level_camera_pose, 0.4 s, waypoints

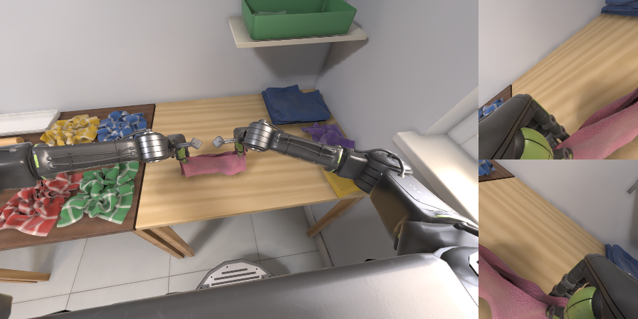R -1 539 429, -8 100 3, -20 -5 98, 2, tips 15 34 125, 20 51 126, 4 51 125, -13 47 122, -27 49 109. L -194 542 401, 7 100 3, 9 3 -100, 5, tips 17 -30 125, 22 -50 126, 1 -50 126, -12 -47 122, -28 -49 109. Base. Head -8 54. Camera 1431, 0 81 58, 100 0 0
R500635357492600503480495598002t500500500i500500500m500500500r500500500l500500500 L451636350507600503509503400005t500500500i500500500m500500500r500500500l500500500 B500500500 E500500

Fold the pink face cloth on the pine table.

R501632355492600503480496598000t504533485i499481491m501492496 L452633348507600503509503400000t502466486i497519491m503511495 E498500
